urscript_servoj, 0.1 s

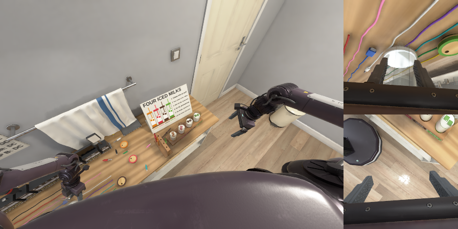R joints 45 89 -65 103 -62 8 33, 387 -419 301, 9 25 -96, 94 -34 0, 110. L joints 52 55 -118 62 -58 -4 76, 216 531 68, -47 26 -84, -50 -87 0, 50. Torso joints 943. Base. Camera 126 -13 883, 57 -10 -82, -18 -98 0
servoj([0.7776, 1.5608, -1.1277, 1.7948, -1.0866, 0.1413, 0.5736]) # right
rq_move(0) # right
servoj([0.9070, 0.9616, -2.0615, 1.0877, -1.0210, -0.0718, 1.3242]) # left
rq_move(140) # left
set_torso([0.943])
set_base([0.000, 0.000, 0.0000])

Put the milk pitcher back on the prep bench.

servoj([0.7772, 1.5627, -1.1281, 1.7971, -1.0852, 0.1415, 0.5743]) # right
servoj([0.9214, 1.0107, -2.0539, 1.1493, -0.9967, -0.0928, 1.3230]) # left
